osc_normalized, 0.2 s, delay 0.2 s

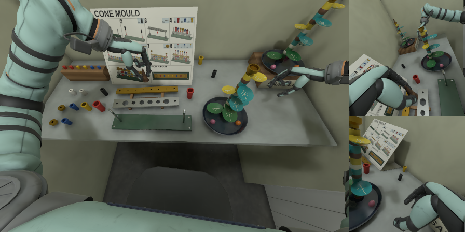R 504 -321 123, -18 38 -91, 90 43 0, 20, tips 12 16 105, 13 62 105, 6 37 62. L 439 140 213, -22 -20 -96, -69 73 0, 3, tips 12 -29 104, 13 -52 105, 5 -37 56. Base. Camera 180 9 466, 45 8 -89, 12 -99 -3

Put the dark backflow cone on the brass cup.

[0.001, -0.002, -0.001, 0.000, 0.000, 0.000, 0.49, 0.000, 0.000, 0.000, 0.000, 0.000, 0.000, 0.000, 0.000, 0.000, 0.060, -0.315, 0.094, -0.008, 0.002, -0.012, 0.99, 0.000, 0.000, 0.000, 0.000, 0.000, 0.000, 0.000, 0.000, 0.000, 0.000, 0.000, 0.000]
